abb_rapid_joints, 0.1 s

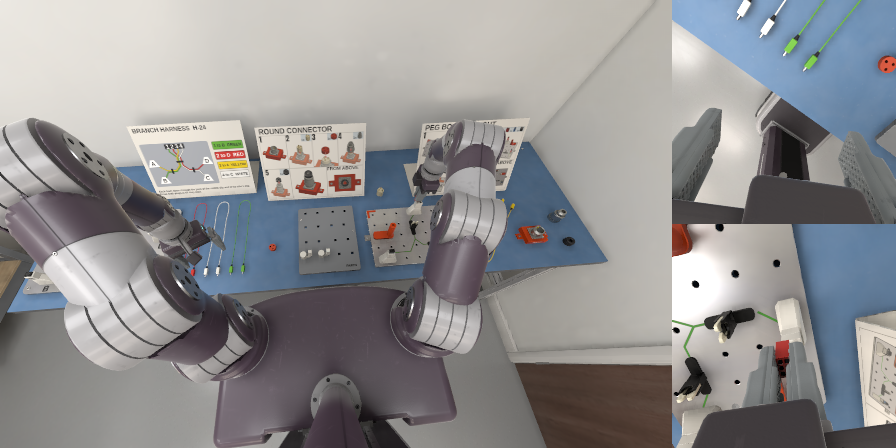R joints 22 57 15 69 1 39 -109, 517 -367 124, -1 1 -100, 100 -6 -1, 10. L joints 32 7 37 114 0 22 -6, 306 344 227, 0 0 -100, 45 -89 0, 94. Torso joints 878. Base. Camera 9 -7 874, 49 -4 -87, -9 -100 0
T_ROB_R: MoveAbsJ [21.6,57.4,15.3,68.9,0.9,39.1,-108.9], vmax, fine, tool0;
T_ROB_R: g_MoveTo 9.9;
T_ROB_L: MoveAbsJ [32.5,6.7,37.1,113.7,0.2,22.4,-6.1], vmax, fine, tool0;
T_ROB_L: g_MoveTo 94.0;
Set_torso [877.9];
Set_base [0.0,0.0,0.0];

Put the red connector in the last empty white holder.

T_ROB_R: MoveAbsJ [23.0,60.8,14.4,65.5,0.4,39.3,-112.7], vmax, fine, tool0;
T_ROB_R: g_MoveTo 0.0;
T_ROB_L: MoveAbsJ [32.5,6.8,37.1,113.7,0.1,22.4,-6.0], vmax, fine, tool0;
Set_base [0.0,0.1,0.0];
